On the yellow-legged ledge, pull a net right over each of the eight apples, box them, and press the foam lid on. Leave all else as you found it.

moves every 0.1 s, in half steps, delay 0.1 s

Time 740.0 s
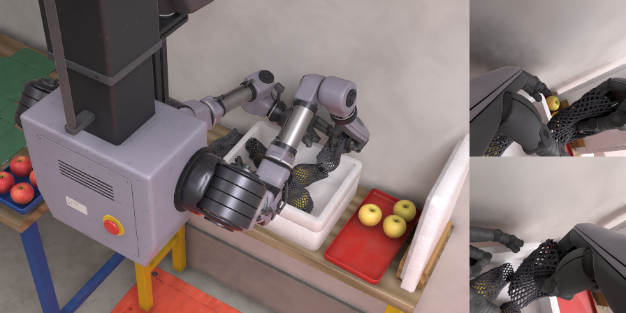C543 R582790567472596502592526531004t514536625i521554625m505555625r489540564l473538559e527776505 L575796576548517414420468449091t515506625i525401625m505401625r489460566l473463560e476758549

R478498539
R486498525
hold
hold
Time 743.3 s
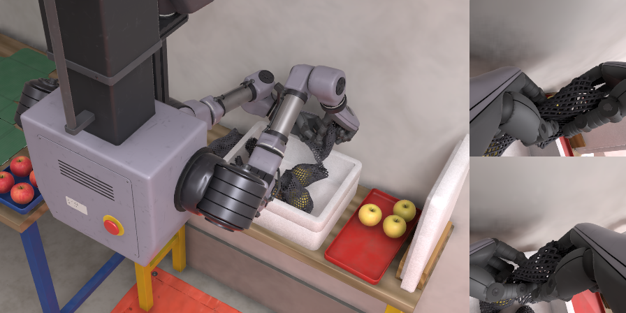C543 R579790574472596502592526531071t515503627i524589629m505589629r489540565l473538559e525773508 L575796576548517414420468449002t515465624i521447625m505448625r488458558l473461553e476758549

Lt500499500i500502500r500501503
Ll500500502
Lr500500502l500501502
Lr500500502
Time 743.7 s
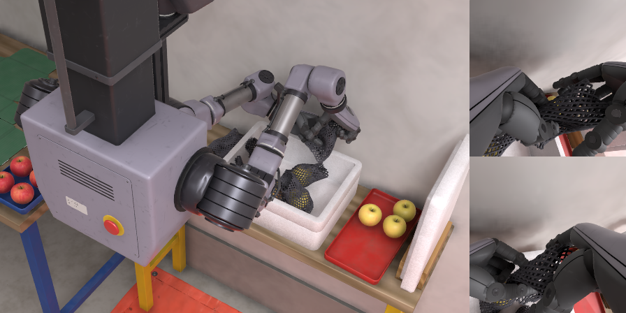C543 R579790574472596502592526531096t515488623i526606624m505606626r489540566l473538560e525773508 L575796576548517414420468449003t515466624i521447626m505448625r489459562l473462557e476758549

hold
Ll500500501
Lr500500501
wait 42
R502488501
R508472500
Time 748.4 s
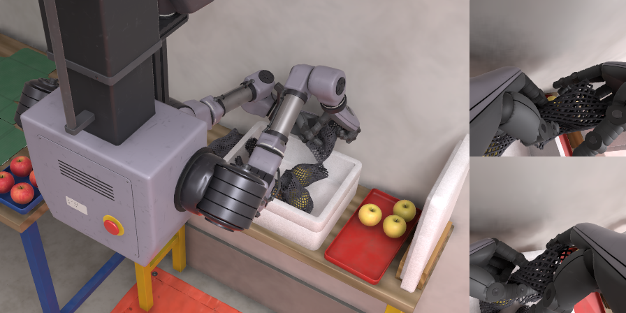C543 R579789574472596502592526531096t515487623i526606624m505606626r489540566l473538560e525773508 L575796576548517414420468449003t515466624i521448626m505448625r489459564l473462558e476758549

R515452500
R519438500 L500500500
R517438499502494501500 L487500502499502496500
R511446497502484499500 L470498503499502491500
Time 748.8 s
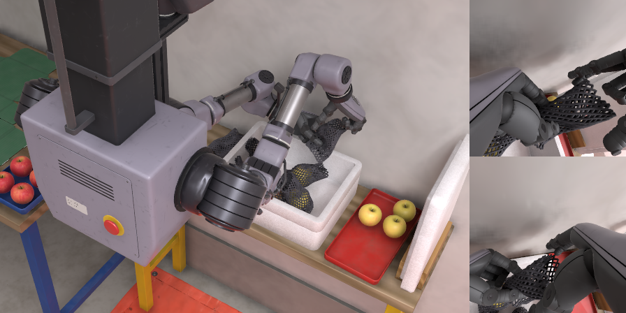C543 R582778574472596502591526532096t515487623i526606624m505606625r489540566l473538560e530768511 L574796576548516414420468450003t515466624i521448626m505448625r489459564l473462558e476759549

R503458497506474495500 L455496505497502489500
R497468497508466494500 L454496501497502489500
R497472497508462494500 L468498503499502491500
R499472498508460494500
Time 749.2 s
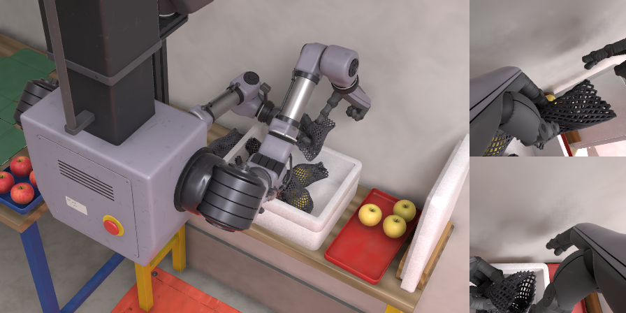C543 R582771573475597501584522549096t515487623i526606624m505606625r489540566l473538560e531767512 L566796576548512413417473451003t515466624i521448626m505448625r489459564l473462558e471767546

R499470498511460493500
R497474497510462495500
R495478496507466496500
R499482498506474495500
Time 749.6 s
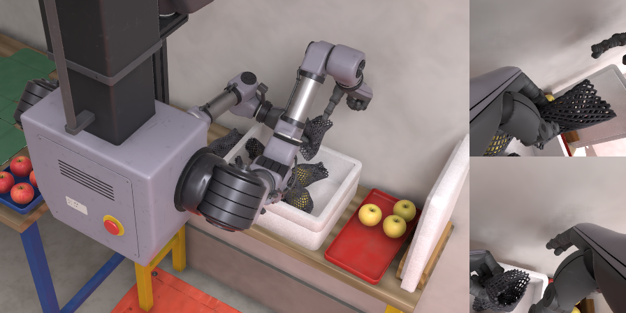C543 R582765572479598500566514574096t515487623i526606624m505606625r489540566l473538560e535768510 L566796577548512413417474451003t515466624i521447626m505448625r489459564l473462558e470769546

R501488498503484497500
hold
hold
hold
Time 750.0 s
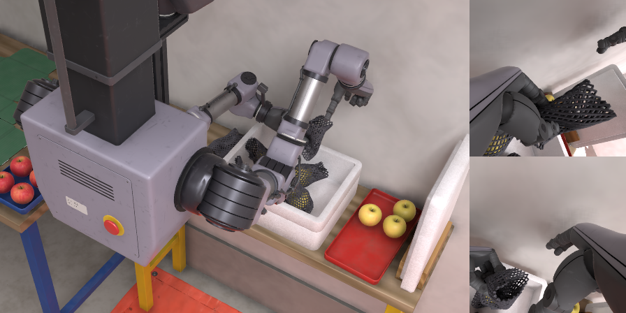C543 R582764572481598500561512578096t515487623i526606624m505606625r489540566l473538560e536767510 L566795577548512413417474451003t515466624i521447626m505448625r489459564l473462558e470769546

R497508495503504503500 L518500495495504509500
R497518491504506507500 L532498491491508516500
R495530484507508512500 L528496492493506515500
R493538481508508515500
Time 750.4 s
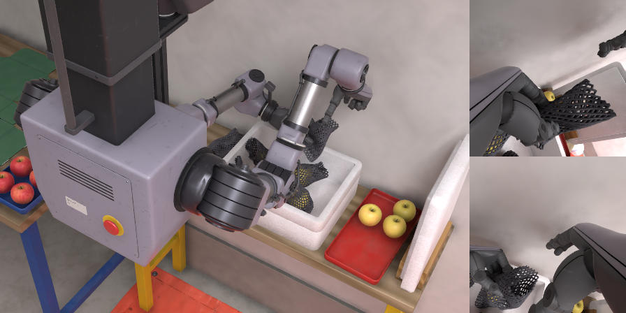C543 R581767571476597504563512577096t515487623i526606624m505606625r489540566l473538560e536771507 L570795575544511411417466455003t515466624i521448626m505448625r489459564l473462558e474760550

R486552483507508512500 L499504498
R483558493506506508500
R484558504
R486556506
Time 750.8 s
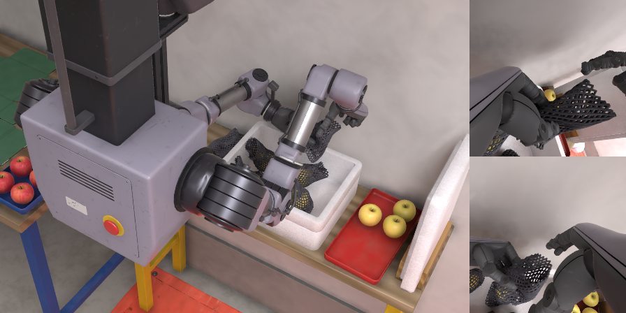C543 R578776569471595509565513574096t515487623i526606624m505606625r489540566l473538560e534777501 L570795575544512411418465455003t515466624i521448626m505448625r489459564l473462558e474760550

R486554506
R488548507
R492538506
R494528505
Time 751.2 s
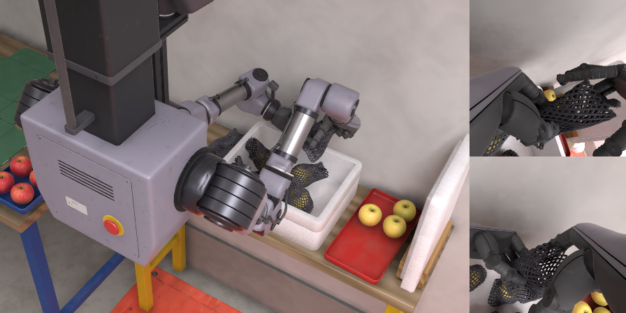C543 R575788570471595509565513574096t515487623i526606624m505606625r489540566l473538560e528782497 L570795575544512411418465455003t515466624i521448626m505448625r489459564l473462558e474760550

R495514503
hold
hold
hold
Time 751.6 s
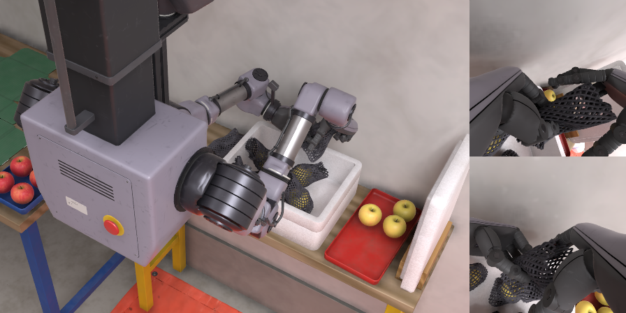C543 R575789571471595509565513574096t515487623i526606624m505606625r489540566l473538560e527782497 L570795575544512411418465455003t515466624i521448626m505448625r489459564l473462558e474760550

Rt500509502i500497501m500497500
Rt500512502i499493501m500493500
Rt499514501i499490501m500490500
Rt499511500i499490500m500489500
Rt500510500i499491500m500489500
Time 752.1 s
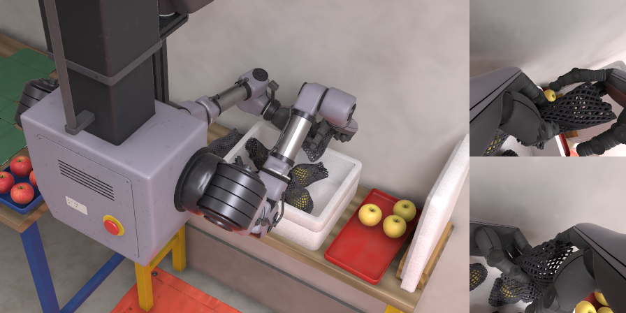C543 R575789571471595509565513574078t515503625i525595626m505596625r489540566l473538560e527782497 L570795575544512411418465455003t515466624i521448626m505448625r489459564l473462558e474760550

Rt500509500i499490500m500490500
Rt500510500i499490500m500490500
Rt500511500i499489500m500489500
Rt500510500i499490500m500489500
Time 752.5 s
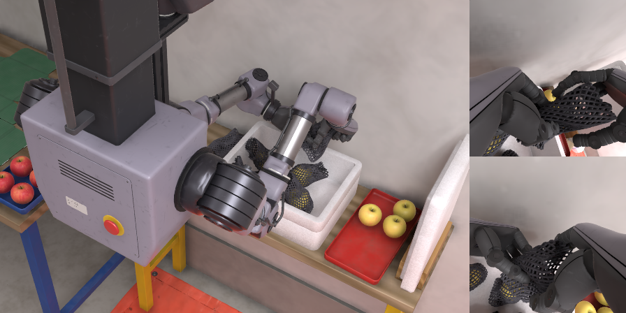C543 R575789571471595509565513574053t515515625i524582626m505582626r489540566l473538560e527782497 L570795575544512411418465455003t515466624i521448626m505448625r489459564l473462558e474760550

Rt500509500i499489500m500489500
Rt500509500i499489500m500489500
Rt500510500i499489500m500489500
Rt500511500i499489500m500489500
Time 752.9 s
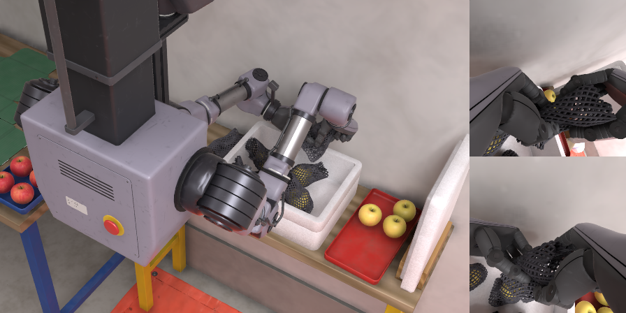C543 R575789571471595509565513574030t515525625i523570626m505570626r489540566l473538560e527782497 L570795575544512411418465455003t515466624i521448626m505448625r489459564l473462558e474760550

Ri499494500
Ri499493500m500494500
Rt501507497i500495498m500496498
Rt502524490i499486495m500488494r500500498l500500498
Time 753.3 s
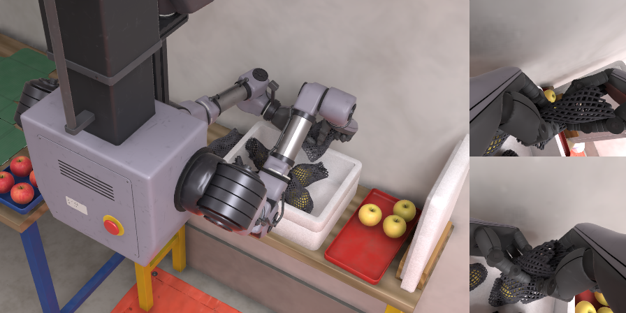C543 R575789571471595509565513574009t515535624i521559625m505559625r489540566l473538560e527782497 L570795575544512411418465455003t515466624i521448626m505448625r489459564l473462558e474760550

Rt504533484i499482493m500484492r500500497
Rt503525488i499486495m500488495l500500497
Rt503523490i499487495m500490496r500500497
Rt503519492i499489496m500492497r500500497l500500498
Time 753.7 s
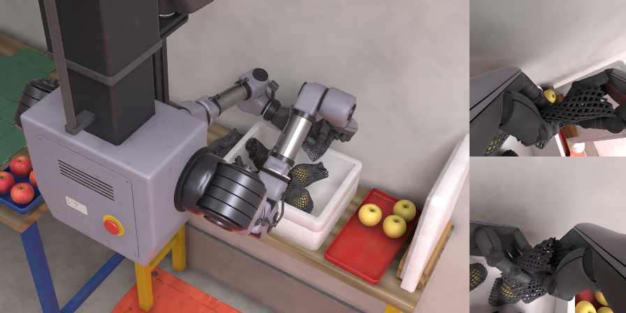C543 R575789571471595509565513574000t515542622i521556625m505555623r489540563l473538557e527782497 L570795575544512411418465455003t515466624i521447626m505448625r489459564l473462558e474760550

Rt502514494i499491496m500494497l500500498
Rt501510497i499492498m500495498r500501497l500500498
R502500499t500504499i500495499m500498499l500500498 Lt500502500i500498500m500497501r500500501l500500501
Rt500502500i500496499m500499500r500501497l500501498 Lt500515502i502481503m500481503
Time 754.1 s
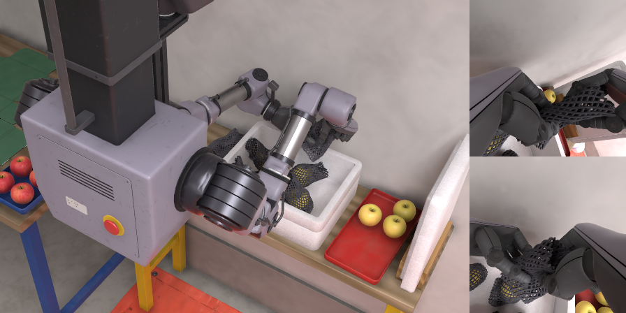C543 R575789570471595509565513574000t515541623i521557626m505555624r488541559l473538554e527782497 L570795575544512411418465455004t515466624i521447626m505448625r489459564l473462558e474760550

R504500495t500502500r500501498 Lt500530501i503468502m500469502r500501502l500500501
R502500492t500501500i500497499m500499500r500501500l500501499 Lt500532500i503468500m500468500l500500501
R507502485t500501500r500500502l500500501 Lt500522498i502476497m500474497
R512502474t500501500r500499504l500500502 Li501486497
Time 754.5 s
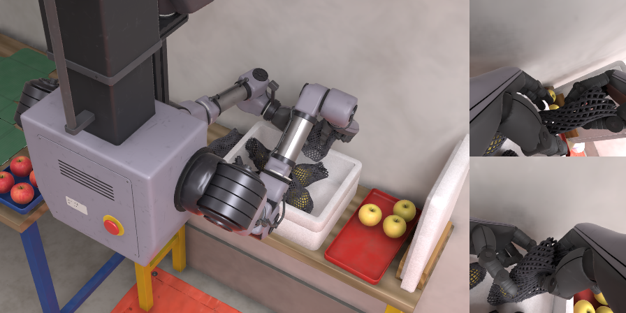C543 R576789569471595509565513574002t515539624i521557625m505556625r488542558l473539553e528783496 L570795575544512411418465455072t515499625i524412627m505411627r489460566l473462559e474760550

R519502464i500498500l500499503 L495500503504502499500
R524502455498502499500t500501500m500500501r500499503 L488502507511506497500m500498500
R541502448495506494500r500499502l500500502 L477504514520510496500
R566504443494514486500m500499500r500499502l500500502 L466506521528514496500
